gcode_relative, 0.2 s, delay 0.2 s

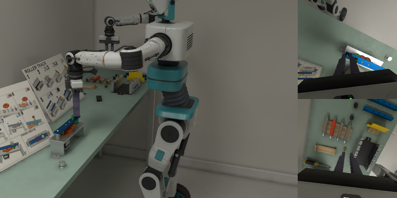R 515 -310 184, 0 0 -100, -98 -22 0, 20. L 350 470 121, 0 0 -100, -58 81 0, 16. Base. Camera -357 1781 719, 25 -91 -33, -96 -28 4

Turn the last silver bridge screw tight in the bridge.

T2 G91 G1 X-0.1 Y-0.5 Z0.2 A0.4 B0.2 C23.9 S15.6
